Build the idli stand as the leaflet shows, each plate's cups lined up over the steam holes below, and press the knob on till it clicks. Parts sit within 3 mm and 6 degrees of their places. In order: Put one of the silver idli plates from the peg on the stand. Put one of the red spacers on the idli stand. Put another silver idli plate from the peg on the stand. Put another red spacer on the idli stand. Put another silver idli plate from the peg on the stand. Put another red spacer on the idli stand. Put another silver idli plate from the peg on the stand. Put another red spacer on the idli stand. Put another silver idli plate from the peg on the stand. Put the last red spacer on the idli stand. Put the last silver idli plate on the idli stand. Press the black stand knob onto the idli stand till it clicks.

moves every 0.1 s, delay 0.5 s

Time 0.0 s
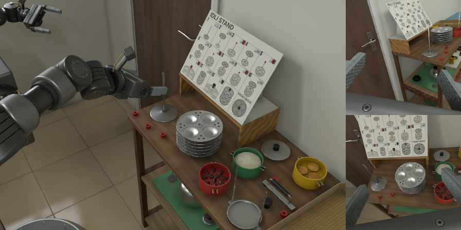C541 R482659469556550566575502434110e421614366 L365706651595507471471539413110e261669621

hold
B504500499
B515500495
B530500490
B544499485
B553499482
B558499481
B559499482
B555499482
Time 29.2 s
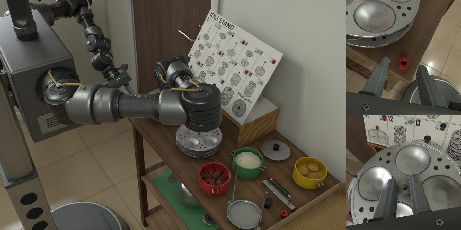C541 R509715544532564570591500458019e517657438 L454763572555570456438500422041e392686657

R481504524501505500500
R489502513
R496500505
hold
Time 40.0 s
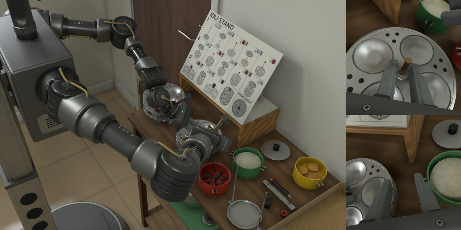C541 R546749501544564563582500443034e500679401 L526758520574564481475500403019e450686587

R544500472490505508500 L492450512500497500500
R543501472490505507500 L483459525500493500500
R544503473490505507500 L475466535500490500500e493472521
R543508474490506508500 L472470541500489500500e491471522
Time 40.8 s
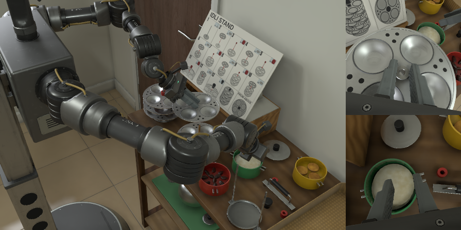C541 R577750481536584542575501433030e508673413 L519723529576564487483500401019e449663597

L466495546501489501500e482447503
L466501545501489501500e483456501
L471505539500490501500e488472501
R500500500 L480506530500492501500e492480498
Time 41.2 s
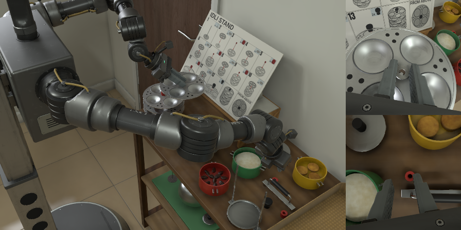C541 R590757473528592528569501428030e515673430 L507713548577564499499499400019e444649606

L489504519500495501500e495485496
L495502508e497492497
L498500502e499497499
Le500499499
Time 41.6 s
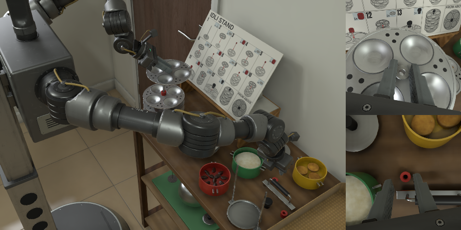C541 R590757473529592527569500428030e516674431 L493713566576564511514500401019e437632608

hold
R500504501 L500503501
R501514502 L500508500
R502525502 L499513500
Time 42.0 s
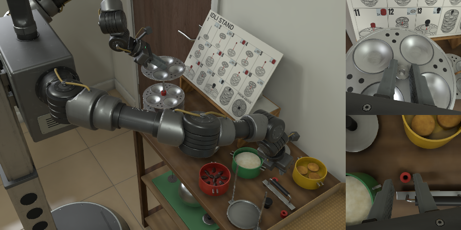C541 R590758473529592527569500428030e516674431 L491714571575564514518500402019e436628607

R504532502500501500500 L500518500
R503533502 L500525500
R502525503 L500536500
R501513502 L499542501
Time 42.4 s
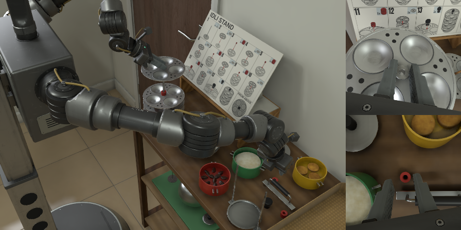C541 R590760473528592527569500428030e516675432 L491715571575564514518500402019e437629607

R500505501 L499539500e511535499
R500500500 L499530500e507525499
L499519500
L499510500
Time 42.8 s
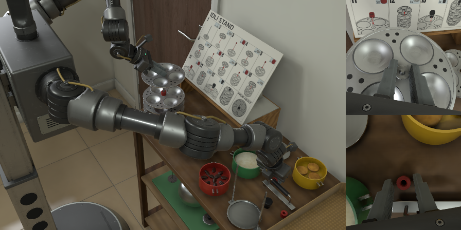C541 R592773474528592527569500427030e517683438 L491726571575564514518500402019e441638606

hold
hold
L500502500
R500500500500500500470 L500502500500500500515
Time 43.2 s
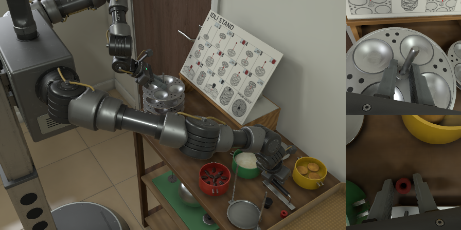C541 R592774474529592527568500427030e517684439 L491739571575564514518500402019e444649606

hold
hold
hold
R500496501 L496499500
R500486501 L487493498
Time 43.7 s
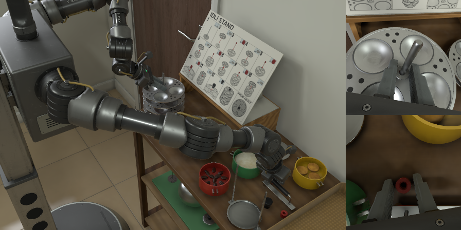C541 R592774474529592527568500427030e517684439 L491740571576564514518500402019e445651606

R499472501 L480485500500500501500
R496458502 L477475507
R489453509500498501500 L482471521500501500500e482467519
R477462522500497501500 L496476537500502500500e464482560
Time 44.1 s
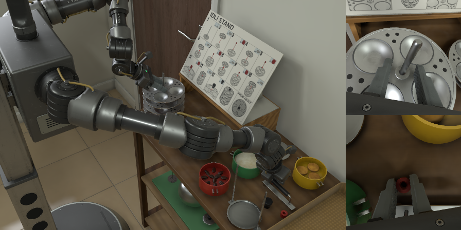C541 R592774474529592527568500427021e517684439 L491740571576563514518500402034e445651605

R467472533499496500500 L508482549500502500500e447503588
R463478538499495500500 L513488556499502500500e437518589
R462480538500495501500 L514490555500503500500
R461480535501495501500 L513492548500503500500
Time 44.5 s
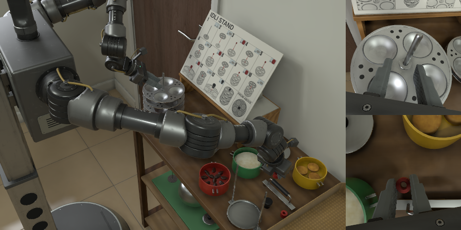C541 R591761475529592527569500427021e516674433 L483733573575564514518500402034e442641606

R461480534501495500500 L509495536
R462481534500495500500e502486508 L505498519500501499500
R463481536500495501500e504487515
R462480536500495501500e504488516
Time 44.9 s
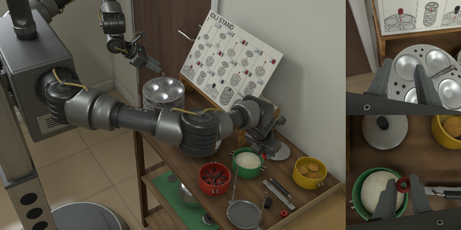C541 R577749489527592528573499432021e515669428 L486726593576565512515500401034e419645639

R461480537500495501500
R462481536500495501500 L499501500
R462480536500495500500
R461480536500495500500
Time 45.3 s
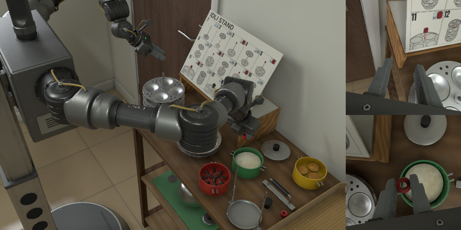C541 R561740504525592530578499437021e516664431 L489724606576564510513500401034e408650649

R462480536500495500500
R461480536500495501500
R461480536500495501500e499479536
R462481536500495500500e496472537
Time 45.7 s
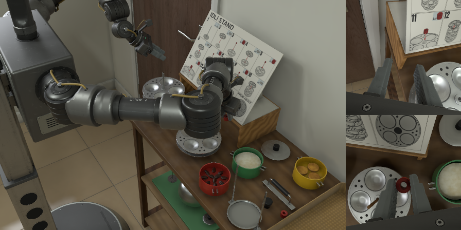C541 R547732518523592532582500442021e517660437 L489724606576564510513500401034e408650649

R461482536500496500500e493472540
R460485536500496500500e492479542
R460490537500495500500
R460495538500495501500
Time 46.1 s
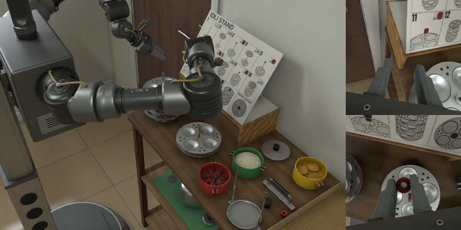C541 R528723535520592534586500449021e518652454 L489724606576564510513500401034e408650649

R460499538500495501500
R461503536500495500500
R466505532501496500500
R475504522501497500500
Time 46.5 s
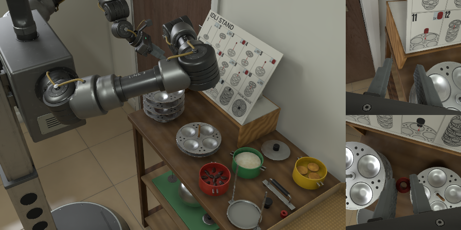C541 R511716551518592534589499454021e515643472 L489724606576564510513500401034e408650649

R486503512
R495501504500499500500
hold
hold
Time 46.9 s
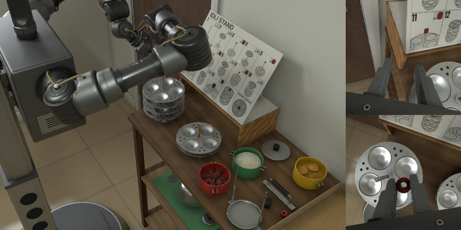C541 R495716567515592535592500461021e510642491 L489724606576564510513500401034e408650649

R500500500
hold
hold
L500500499
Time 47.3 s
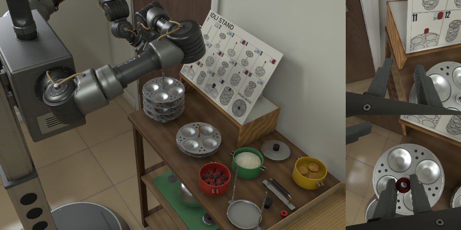C541 R489717572514592536593500463021e509643495 L489724606576564510513500401034e408650649

hold
hold
hold
R499506499
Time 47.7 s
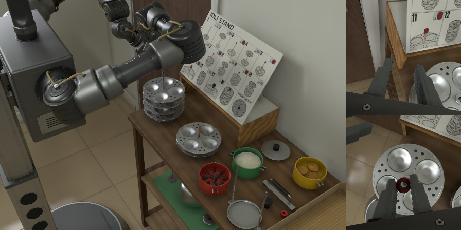C541 R490717572514592536593500463021e509643495 L489724606576564510513500401034e408650649

R499513498
R499523499e502513503
R500532500e503519504
R500538500
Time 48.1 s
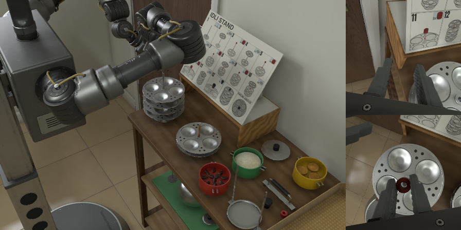C541 R490717572514592536593500463021e509643495 L489724606576564510513500401034e408650649

R500538500
R500529500
R499517499500500500513
R499506499 L500499499
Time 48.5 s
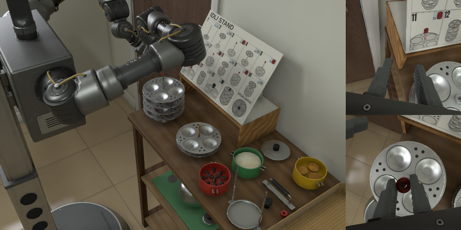C541 R489723571514592536593500463021e509646496 L489724606576564510513500401034e408650649

hold
R500500500
R500499499 L500499499
R497494492 L503495490500501500500
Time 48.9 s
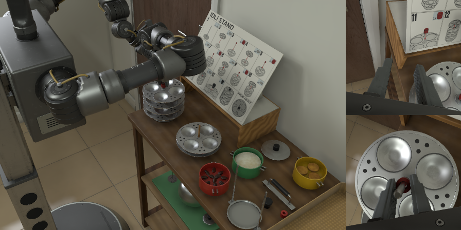C541 R489739572514592536593500463021e511658498 L489724606576564510513500401034e408650649

R495487482500501500496 L507490479500502500500
R499483469501503500500 L512483465500503500500e527480475
R508484460500505500500 L515478454500505500500e532473466
R524492459500509500500 L517476448500505500500
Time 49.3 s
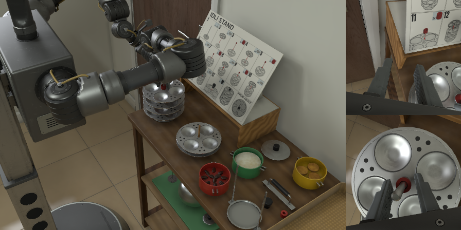C541 R489739571514592536593500463034e511658498 L489724605576564510513500401034e408650649

R539500462500513500500 L517478448500505501500
R545505465499515500500 L518485449500506501500
R545506466499514500500e508502459 L518492449500506500500
R545505467500514500500 L517504448500506500500
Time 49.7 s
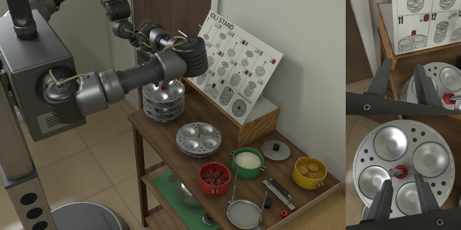C541 R488734562516592536592500461030e514653489 L493719595577564507509500400034e418642639

R545504466500515500500 L516516448500506500500e529511461
R544505464500515500500 L515528452500506499500
R545505464500515500500 L514535457500506499500
R545505466500514500500 L512540462500506500500
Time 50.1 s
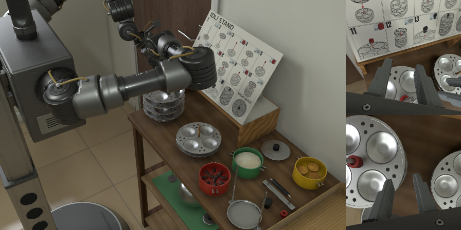C541 R502734548521592533584500446030e517653475 L499711575576564501502500400034e428635626

R544505466499514499500 L511542465500505500500
R542505464499514499500e497503473 L511543465500505500500e516537475
R541505462500515500500e497502474 L511543464500505500500e513535472
R540506460500515500500e496504475 L511541464500505499500e510542477
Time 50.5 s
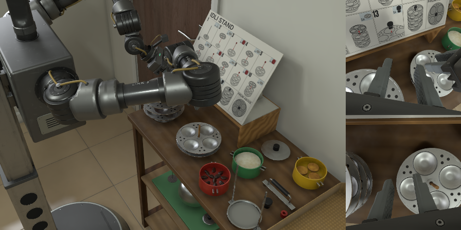C541 R523736531528592527569501428030e519656454 L507719551576564494492500400034e442644607

R538507458500515499500e496506476 L510538467500505499500e505552486
R535507458500514499500e495506476 L507529477499504500500e500545494
R533507456500515500500e494506477 L504519487e499528496
R530508455500515500500e494506478 L502508495500501499500
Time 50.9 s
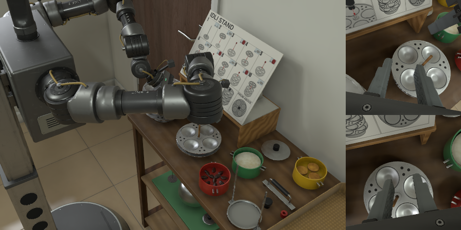C541 R542739515533592520552500415030e518658442 L512737535575565488484500401034e450659595

R529508453500514499500 L500502498
R529508452500514499500
R529509452500515500500
R529509452499515500500
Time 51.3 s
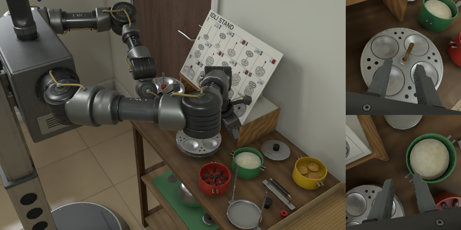C541 R558742497537592513533500405030e516661431 L516752523575565484479500402034e451677590

R528508452499514499500
R527508453500514499500
R528509452500515500500
R527508454500514500500e502503505
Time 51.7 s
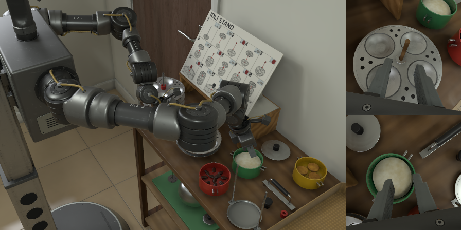C541 R571745477539592505511501401030e513664423 L516753522575564483478500402034e451677590

R525508458499512499500
R519505469499510499500
R511503481500506500500
R505500492
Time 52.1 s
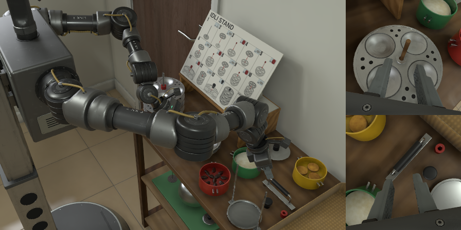C541 R583749456539592496490500401030e512667421 L516753522575564483478500402034e451677590

R501500497500501499500
hold
hold
hold
